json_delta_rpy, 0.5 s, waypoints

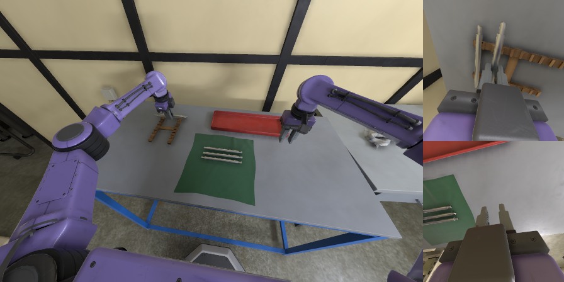R 552 -233 111, 0 0 -100, -2 -100 0, 26. L 696 313 59, 20 -1 -98, -98 2 -20, 13. Base. Head 8 48. Camera 129 11 528, 66 9 -74, 14 -99 0

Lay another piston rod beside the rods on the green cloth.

{"right": {"position": {"x": -0.1, "y": -0.5, "z": 0.1}}, "left": {"position": {"x": -79.6, "y": -185.5, "z": 4.3}, "rotation": {"roll": 0.5, "pitch": 6.9, "yaw": 0.1}, "grip": 0.07}}
